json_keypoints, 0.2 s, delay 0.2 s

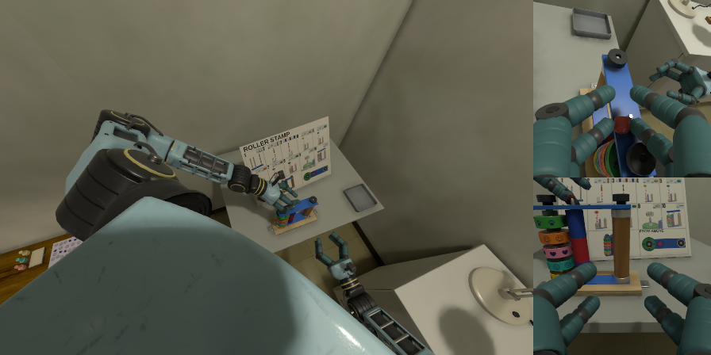R 369 -30 86, 50 86 -5, 86 -50 0, 46, tips 19 -31 131, 19 31 131, -19 31 131, -19 -31 131. L 376 145 186, 45 -68 -58, -65 -69 31, 13, tips 19 15 131, 19 -14 131, -19 -15 131, -19 15 131. Base. Head 39 58. Camera 106 45 788, 41 34 -85, 63 -77 0
{"right": {"points": [308.8, -133.4, 92.1, 340.9, -13.3, 86.4, 397.7, -46.5, 86.3], "thumb": [18.7, -31.0, 131.3], "index": [18.6, 31.1, 130.7], "middle": [-18.6, 30.7, 130.5], "ring": [-18.6, -30.8, 130.7]}, "left": {"points": [322.3, 226.7, 255.0, 365.8, 133.5, 191.0, 387.0, 156.0, 180.9], "thumb": [18.6, 14.7, 131.1], "index": [18.6, -14.1, 130.7], "middle": [-18.6, -15.1, 131.0], "ring": [-18.6, 15.1, 130.9]}, "base": [0.0, 0.0, 0.000], "head": [0.688, 1.012]}

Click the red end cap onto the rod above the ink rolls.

{"right": {"points": [308.7, -133.4, 92.1, 340.5, -13.2, 86.3, 398.0, -46.8, 86.3], "index": [18.6, 30.7, 130.8], "middle": [-18.6, 31.0, 130.6], "ring": [-18.6, -31.1, 130.8]}, "left": {"points": [324.6, 229.4, 266.1, 368.1, 136.2, 202.1, 389.3, 158.8, 192.0], "thumb": [18.6, 14.6, 131.0], "index": [18.6, -14.6, 130.6], "middle": [-18.6, -14.0, 130.6], "ring": [-18.6, 13.9, 130.5]}, "head": [0.685, 1.012]}
